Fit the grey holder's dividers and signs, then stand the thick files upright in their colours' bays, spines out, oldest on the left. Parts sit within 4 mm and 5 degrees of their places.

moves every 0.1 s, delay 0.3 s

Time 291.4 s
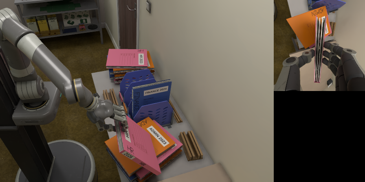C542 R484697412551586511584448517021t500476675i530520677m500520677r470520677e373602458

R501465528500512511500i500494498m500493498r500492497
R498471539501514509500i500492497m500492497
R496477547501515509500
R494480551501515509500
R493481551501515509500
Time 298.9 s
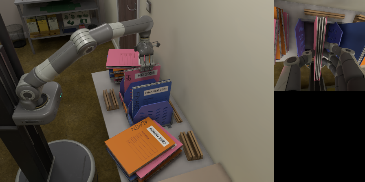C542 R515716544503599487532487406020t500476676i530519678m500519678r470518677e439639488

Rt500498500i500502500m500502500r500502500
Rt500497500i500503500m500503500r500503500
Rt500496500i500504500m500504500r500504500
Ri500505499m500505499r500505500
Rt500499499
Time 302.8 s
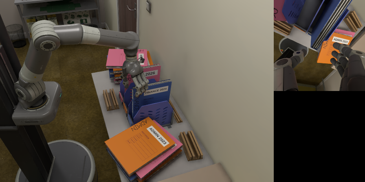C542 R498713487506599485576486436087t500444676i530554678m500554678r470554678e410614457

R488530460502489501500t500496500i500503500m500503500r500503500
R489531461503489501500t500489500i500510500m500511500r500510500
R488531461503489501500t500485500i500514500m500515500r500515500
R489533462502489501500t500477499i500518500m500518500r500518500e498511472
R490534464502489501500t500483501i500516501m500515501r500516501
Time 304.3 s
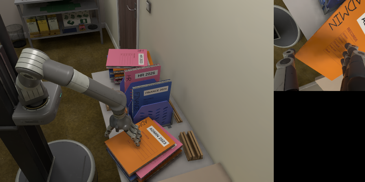C542 R484757439506600499598494480152t500407676i530591678m500591678r470591678e405625423

hold
hold
R500507500e503504496
R500514500e507508494
R500516500e508508496
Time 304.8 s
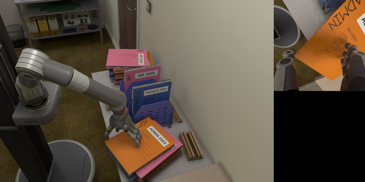C542 R484757439506600499598494480152t500407676i530591678m500591678r470591678e405625423

R501513499e507507497
R505507490500498500500e505508494
R510506481500495501500e504511489
R509505476500490502500e501513485
R504505475500485502500
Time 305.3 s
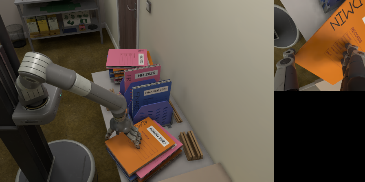C542 R485763439507600499598493481152t500407676i530591678m500590678r470591678e408628422

R500505478500482503500t500503501m500503499r500503499
R499505479500480503500
R499505477500477502500
R498504476499475502500r500501499
R499504477499474502500
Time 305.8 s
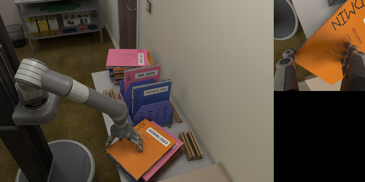C542 R487763429508600500600492501152t500408676i530592678m500591678r470591678e406632416

R501504478500474502500i500497501r500499500
R503504479500474502500t500498500m500498501e497516483
R504504482499474502500t500498499m500497501r500498501e499517484
R506504483499474501500i500496502e502516488
R509504484499474501500m500496501r500498501e504515490
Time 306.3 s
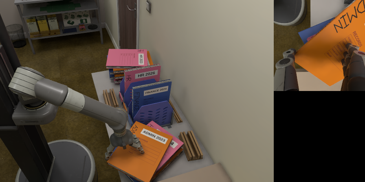C542 R487763418507600503593493535152t500409676i530593677m500593677r470592677e402636409

R510504485499474502500i500495502r500498501e507515492
R511504486499473502500m500496502e509515493
R511504488498473501500r500498501
R512504490498473501500i500495502r500497501
R514504491498473502500
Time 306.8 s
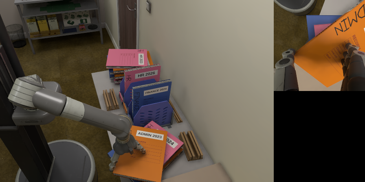C542 R491763410506600505576492565152t500407676i530592678m500592677r470591677e402643402

R516504491498473502500m500496501r500498501
R515504493498473501500i500495502
R515504495497473501500t500501501
R517504495497473501500r500498501
R517504497498473501500m500497502
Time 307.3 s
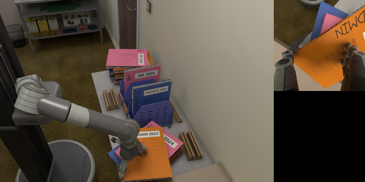C542 R498763404504600508548492587152t500406675i530591678m500591678r470591678e406650400

R513504498497476501500t500503502e514512502
R511504499497481500500r500498501
R506504500498486500500t500504501m500497501
Rt500504501
R503505501t500504501
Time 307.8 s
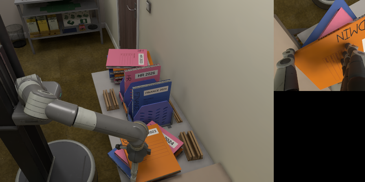C542 R505763402501600508519492598152t500405675i530591678m500590678r470591678e412656400

Rm500497501
R501503502497492500500t500504502
R496499502497497500500
R491493502497502500500t500508501i500493501m500494501r500495501
R489483503498502500500t500506500i500495500m500495500r500495500
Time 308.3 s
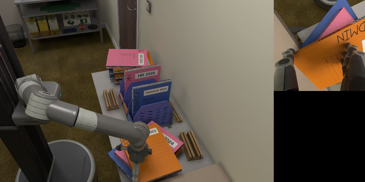C542 R505763402501600508516492598152t500406675i530590678m500591678r470591678e413657400

R491475503499502500500t500498499i500494499m500493499r500493499
R493475507500508498500t500501501i500501500m500500499r500501500
R494479513501514497500t500511503i500497501m500497501r500497501
R494485517502516496500t500508500i500496500m500495500r500496500
R496491519502517496500t500509499i500490499m500491500r500490499e486487502
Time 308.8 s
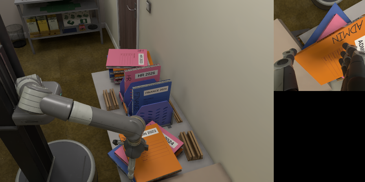C542 R501755404503600506523493597149t500410676i530582679m500582678r470583678e408650401

R498495520502518496500t500506498i500491499m500490499r500491499e489489504
R498497520501518496500t500507498i500491499m500491499r500490499e492487507
R499499522501517496500t500506499i500496500m500496500r500496500
R500500522501517496500t500506500i500496500m500495500r500495500
R500502522501518497500t500507500i500495500m500495500r500495500
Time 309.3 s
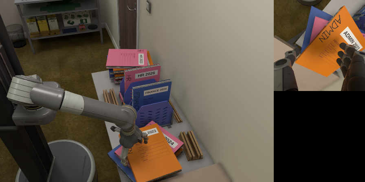C542 R499749413513599506553488584126t500423677i530573678m500572678r470574678e400641404

R500502523500518497500t500508500m500495500
R500503523499517497500t500508500i500496500m500495500r500495500
R500503523499517497500t500505500i500495500m500495500r500495500
R499503523500518496500t500507500i500495500m500495500r500495500
R499503523499518496500t500507500i500495500m500495500r500495500e507487522
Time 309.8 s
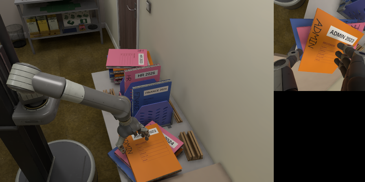C542 R499749426521598501578483561108t500433676i530566678m500565678r470566678e400632411

R498503522499518497500t500507500i500495500m500495500r500495500e509487524
R498503522499518496500t500507500i500492500m500495500r500491500e509486528
R497502522498518496500t500507500i500495500m500495500r500495500
R495501522498518496500t500506500i500495500m500495500r500495500
R495500522499517495500t500506500i500495500m500495500r500495500
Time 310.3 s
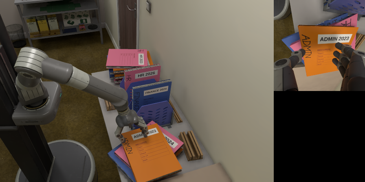C542 R499751438526596491592478531092t500442676i530558678m500557678r470558678e405624424

R494500521499517494500t500508500i500491500m500491500r500491500
R493500520498517494500t500504500i500495500m500495500r500495500
R492500520497517494500t500507500i500492500m500492500r500492500
R491501520497517493500i500495500m500495500r500495500e505496523
R490501518498517492500t500505500i500492500m500492500r500492500
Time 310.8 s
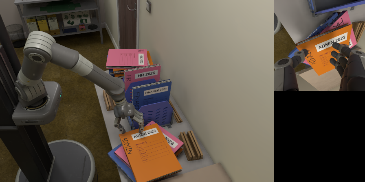C542 R496752450530593479595469500074t500451676i530548678m500548678r470548678e409618441

R489503517498516491500t500505500i500495500m500495500r500495500
R490503516497515490500t500505500i500495500m500495500r500495500
R490504516496515490500t500505500i500495500m500495500r500496500
R489505514496514489500t500506499m500497500
R489506512496513488500t500502500m500498500r500498500
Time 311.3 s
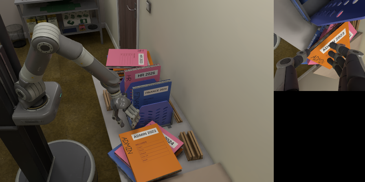C542 R490752460535587464585454473058t500458676i530540678m500540678r470539678e411615454

R489506510496513487500t500501500
R491507508497512487500
R492510505497512487500
R494513501496511486500
R496515498495510486500
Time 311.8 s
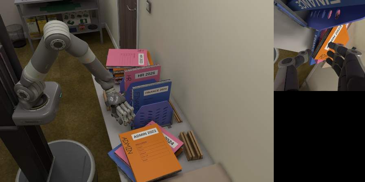C542 R485755466543574448562435457050t500462676i530536678m500536678r470536678e419618465

R501515494496507489500
R504514492498505493500
R503509494
R501504497
R500500499499500500500
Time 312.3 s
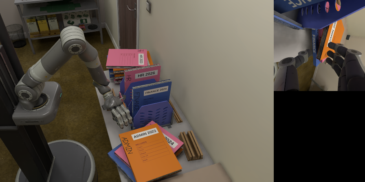C542 R484762465548560436537420453050t500462676i530536678m500536678r470536678e432629473

hold
R500500500500500500500
hold
R499499499501500500500t500496500i500504500m500504500r500504500
R498495493504503500500t500489500i500511500m500511500r500511500
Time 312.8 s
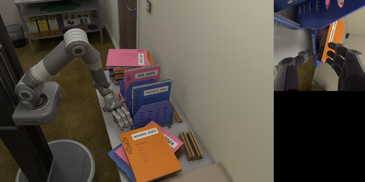C542 R484764464548559435535419453050t500462676i530536678m500536678r470536678e435632474

R496489486507506501500t500496500i500504500m500503500r500503500
R497484481510509502500t500491500i500509500m500508500r500508500e476479471
R500482480512511502500t500496500i500503500m500503500r500503500e472478469
R505483482513512503500t500488500i500511500m500512500r500511500
R510485486513513503500t500496500i500503500m500503500r500503500
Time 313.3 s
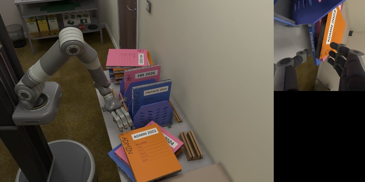C542 R483760460543564437533423445063t500456676i530542678m500542678r470542678e431628470

R515487489512514502500t500490500i500510500m500509500r500510500
R520489491512514502500t500496500i500504500m500503500r500504500
R523491492512514502500t500489500i500511500m500511500r500511500
R524493493512513501500t500496500i500503500m500504500r500504500
R526494494512513501500t500489500i500510500m500511500r500510500
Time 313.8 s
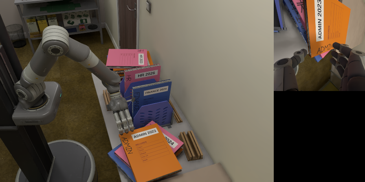C542 R488752451525580445518440422083t500446676i530553679m500552678r470553678e419620457

R527495494512513501500t500495500i500504500m500504500r500504500
R528497494512514501500t500488500i500511500m500511500r500511500e513517480
R529499494511514501500t500497499i500503499m500503499r500503499e515520480
R531501495511514500500t500490499i500509499m500509499r500509499e516522483
R531502496511514500500t500497500i500502500m500502500r500502500e517524485
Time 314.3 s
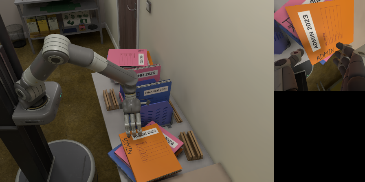C542 R502749448510591461497461408104t500435676i530563679m500563679r470563679e422624447

R532503495511514500500t500490500i500510500m500510500r500510500
R532504495511514500500t500484500i500510501m500515500r500510501
R530508496511513500500t500485501i500519500m500518500r500518500
R527512496511513500500
R519515497508510499500m500506500
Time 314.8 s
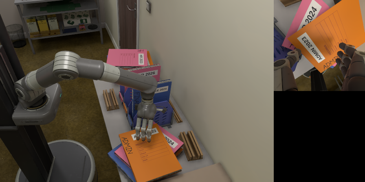C542 R519750446500598480471481406127t500424676i530574678m500574678r470574678e431637438

R510516499505506499500t500497500r500502500
R503510500t500495499
R501504500
hold
R500500500500500500500
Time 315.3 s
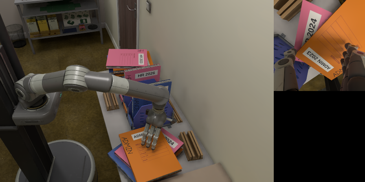C542 R529757445497600495454495411152t500411677i530591678m500591678r470590678e440651435

hold
hold
R499507500
R499514500
R500516500e503510495
R498514500
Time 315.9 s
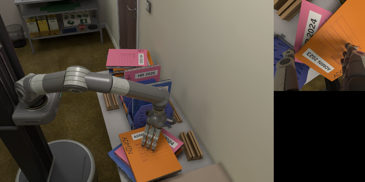C542 R530758445498600496454495411152t500407676i530591678m500591678r470590678e440652434

R488509496i500499500m500499500
R476508492
R464508488m500499500
R456508486503501500500t500503501r500503499
R461508489504496500500m500502499
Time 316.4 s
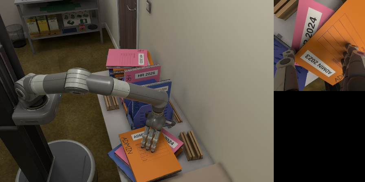C542 R528763445498600493455493411152t500407676i530591678m500591678r470590678e441654434

R471508495504491500500t500507503i500502499r500505498e480491480
R479508498504487499500t500507503m500503499r500505498e484495483
R481508498504485499500t500508504r500506498e486496485
R484507499503485500500t500508504m500502500r500506498e489498487
R489506499503488500500
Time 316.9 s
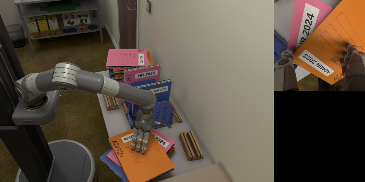C542 R513763443498600492465492407152t500403674i530590678m500589678r470587679e431644428

R499501497503496499500t500508503
R507494496502503499500t500505502i500494501m500495501r500498500
R509484496501502499500t500501501i500493501m500493501r500495500
R505476499499498499500t500498499i500490500m500490500r500490500
R495477506493493499500i500488500m500489499r500488500
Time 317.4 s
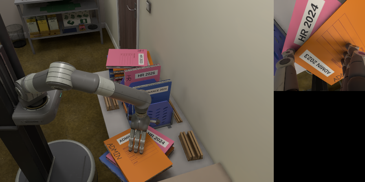C542 R508762443499600494475493403152t500407676i530592677m500593677r470592678e428642426

R487484511488490498500i500488500m500490499r500488500
R482490514486489498500i500488500m500489500r500488500e491477523
R479494515486489499500i500488500m500488500r500488500
R478497514486488499500i500488500m500488500r500488500
R478499514486488498500i500488500m500488500r500488500
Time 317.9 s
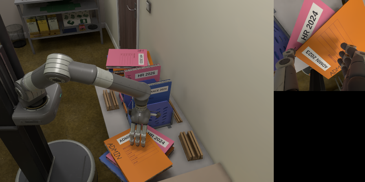C542 R508753444502599484480485403145t500408676i530575678m500577678r470577678e425634433

R477501513486489498500i500488500m500488500r500488500
R477504510486489499500i500488500m500488500r500488500
R477506508486489499500i500488500m500488500r500488500
R477508507487489499500t500503501i500499500m500499500r500499500
R479509506487489498500t500512504i500498500m500498500r500498500
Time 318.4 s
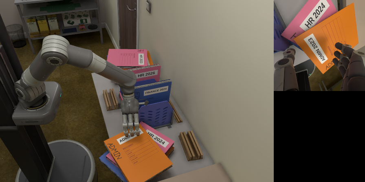C542 R496751451512591460500460409128t500407676i530557678m500559678r470558678e421624447

R481510506486488499500t500507500i500493500m500493500r500493500
R485510508486488499500t500509499i500488500m500488500r500488500e514508519
R490511511486489499500t500509498i500488500m500488500r500488500
R495513512486490499500t500515499i500495500m500495500r500495500
R499513512487490499500t500521499i500496500m500495500r500495500
